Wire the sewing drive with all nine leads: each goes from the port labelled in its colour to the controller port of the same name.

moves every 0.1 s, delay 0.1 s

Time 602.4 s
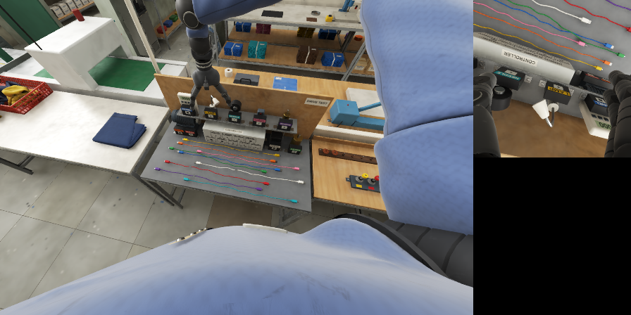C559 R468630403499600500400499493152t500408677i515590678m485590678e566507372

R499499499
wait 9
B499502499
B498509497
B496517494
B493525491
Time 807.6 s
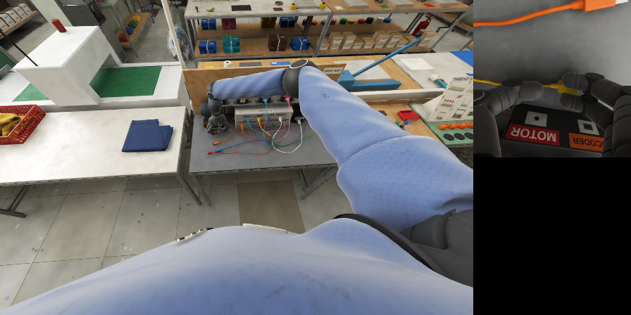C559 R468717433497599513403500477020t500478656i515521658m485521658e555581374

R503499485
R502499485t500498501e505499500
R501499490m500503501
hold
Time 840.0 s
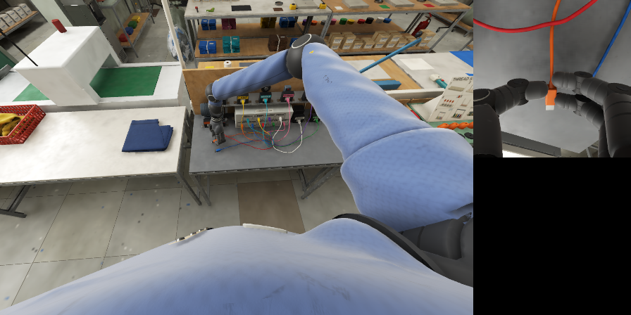C559 R466712409491599488551494414005t500484659i515509660m485514660e554565377

R495491502500518500500
R494492502500518500500
R493493502500518500500
R493494503500518500500
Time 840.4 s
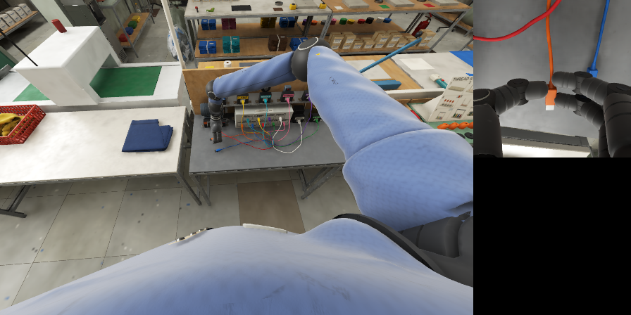C559 R463709410488599491526494404005t500484659i515509660m485514660e558567377

R493495505500519500500
R493496505500518500500
R493497505500518500500e498507499
R492497506500518500500
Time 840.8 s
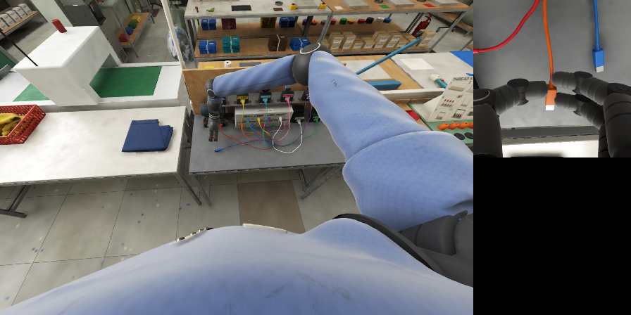C559 R461707413486599494497494400005t500484659i515509660m485514660e560570377

R492498506501518500500
R493499506501518500500
R493499506501518500500
R494500506500518500500
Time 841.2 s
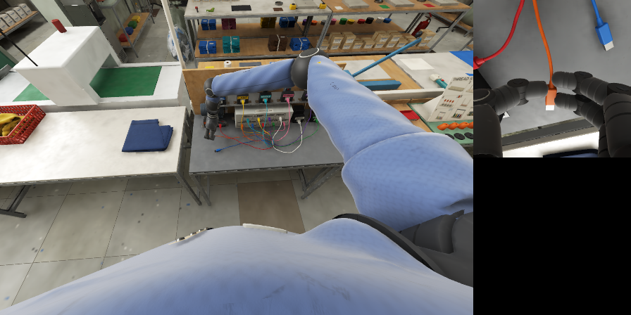C559 R458707416485599499470494405005t500484659i515509660m485514660e560574376

R494500506500518500500
R494500507501518500500
R493500507501519500500
R494502506500518500500
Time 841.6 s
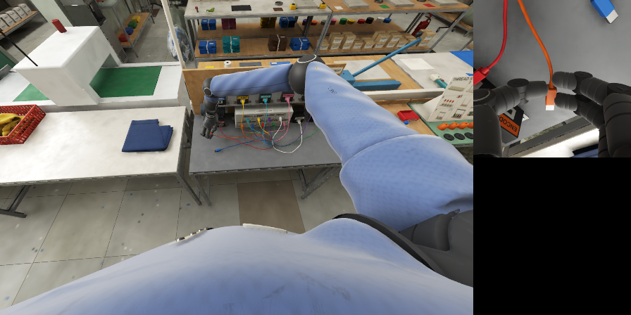C559 R455708420485599503444494417005t500484659i515509660m485514660e559578375

R494502506500518500500
R495502507501518500500
R494501506501518500500e490508498
R495502507501518500500e489507498
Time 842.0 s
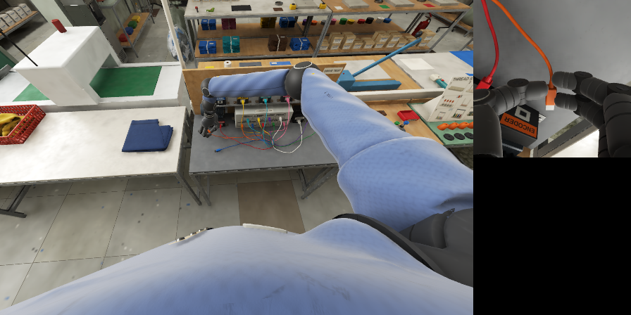C559 R453709423486599507423494436005t500484659i515509660m485514660e557583374

R495502507501518500500
R496503507501519500500
R496503507500519500500
R497503507500518500500
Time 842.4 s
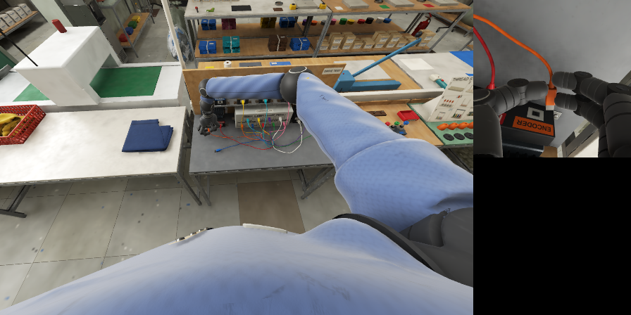C559 R452711427489599511408494461005t500484659i515509660m485514660e553586373

R496503508501518500500
R497504509501517500500
R497506513500513499500
R497505515500507500500
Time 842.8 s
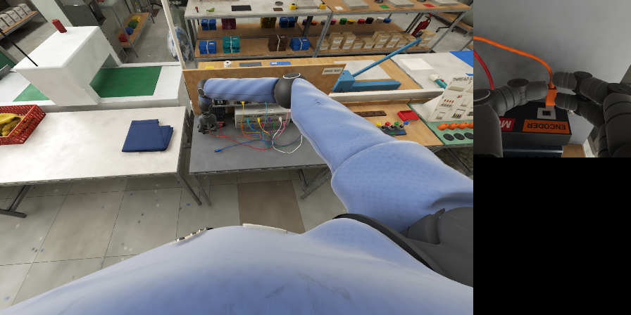C559 R451714432492599513401494486005t500484659i515508660m485514660e548590372

R498503509501503500500
R500500503
hold
hold
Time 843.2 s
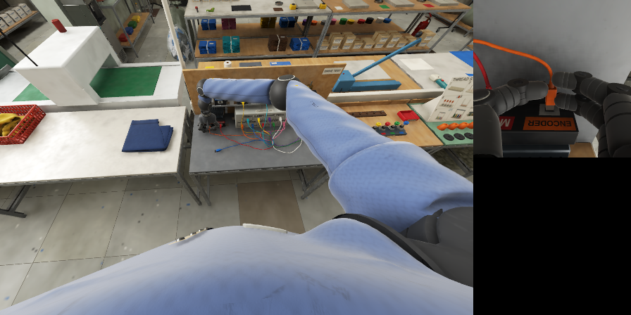C559 R450715435493599514401494490005t500484659i515508660m485514660e544592371

R499498499499501500500
R498498499497502500500
R498499501
R498499503
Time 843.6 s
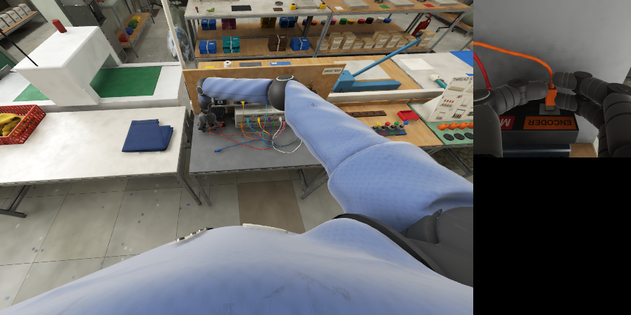C559 R450715435493599512400494492005t500484659i515508660m485514660e543592371

R499498505
R499498505
R499498504
hold
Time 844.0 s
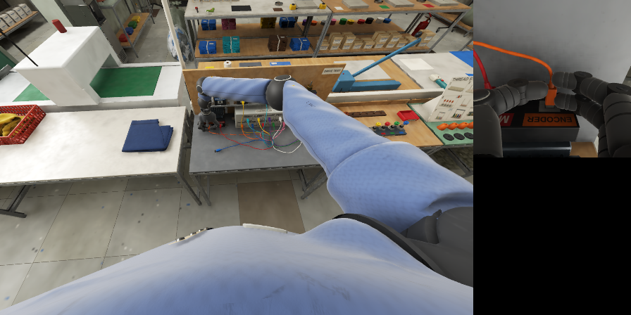C559 R450715437493599511400494492005t500483659i515508660m485514659e541592371

hold
R499498504t500521486i500484490m500483491
R499498507t500522485i500483489m500482490
R499498508
R499498509
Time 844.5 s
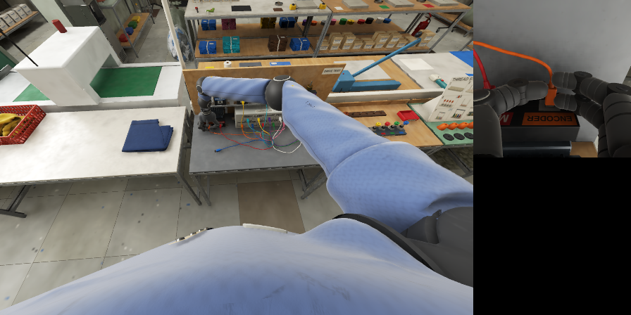C559 R450715438493599511400494492005t500484659i515508659m485513659e540592371

hold
hold
hold
R499498502
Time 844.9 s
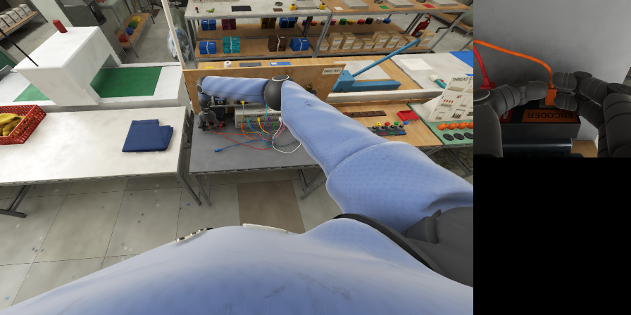C559 R450715439493599511400494492005t500484659i515508659m485513659e539592371

R499498499
Rt500516490i500490494m500488494
R499499499t500503497i500504499m500500499
Rt500493501i500513501m500508501
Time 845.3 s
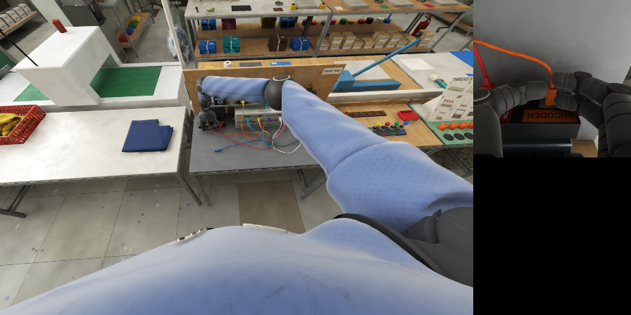C559 R450715439493599512400494492005t500483659i515508659m485513659e540592371

Rt500492501i500515501m500509501
Rt500492501m500509501
Rt500497499i500505500m500504500
Ri500501500m500501500
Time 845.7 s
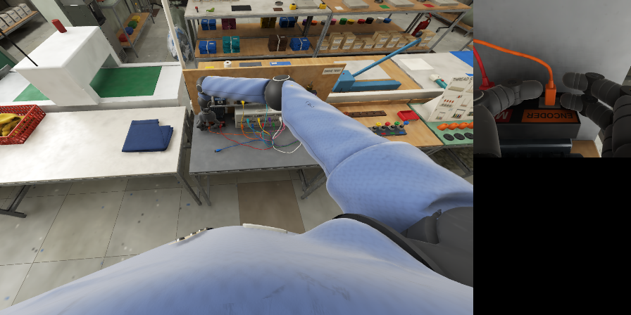C559 R450715439493599511400494492025t500475659i515523660m485523660e540592370

Rt500501500
Rm500499500
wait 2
R500488495500499500500t500495500i500504500m500504500
R501479490500496500500e508487506
R503480488500491499500m500504500
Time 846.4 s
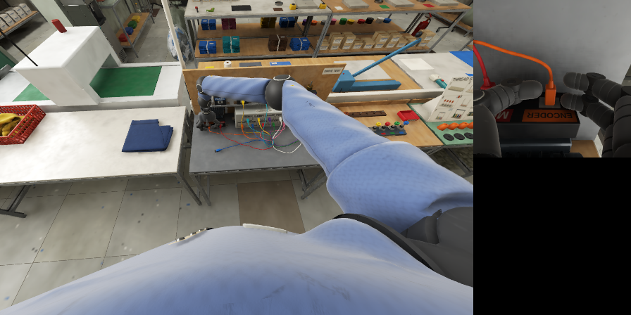C559 R450713438493599511401494492026t500475659i515524660m485523660e541591371

R503488486500485499500
R502491486500482499500
R504491486499481499500
R505492485499481499500
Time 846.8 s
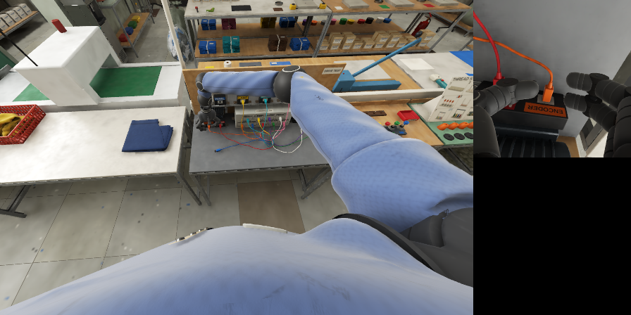C559 R451707433492599511404495472033t500471659i515527660m485527660e547585373

R505492485500481499500
R506493485500481499500
R506494484500482499500
R506495484500482499500
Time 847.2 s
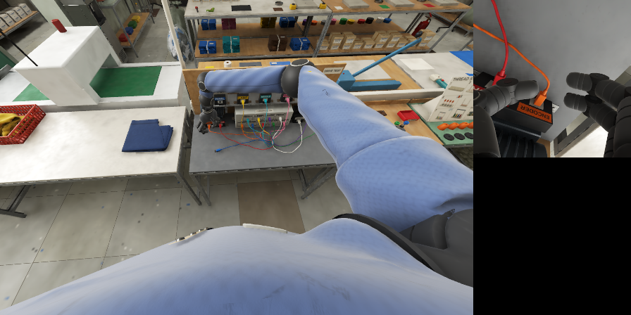C559 R454704426490599508417496445033t500471659i515527660m485527660e554580375

R506495485500481499500
R506496485500481500500e509490502
R507497484500481500500
R508497485500481499500
